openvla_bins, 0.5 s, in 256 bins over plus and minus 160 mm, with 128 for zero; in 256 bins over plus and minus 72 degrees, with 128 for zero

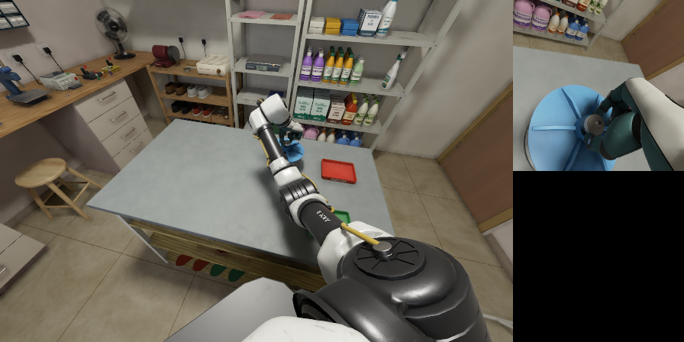R 133 -126 795, -1 69 72, 81 -42 41, 14, tips 16 26 124, 15 67 125, 7 44 72, -10 41 64, -21 39 58. Base. Head -33 45. Camera 1460, 2 -69 -73

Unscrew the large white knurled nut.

128 127 128 130 62 59 0 128 131 127 128 126 127 128 128 124 128 128 125 128 128 126 128 128 128 128 128
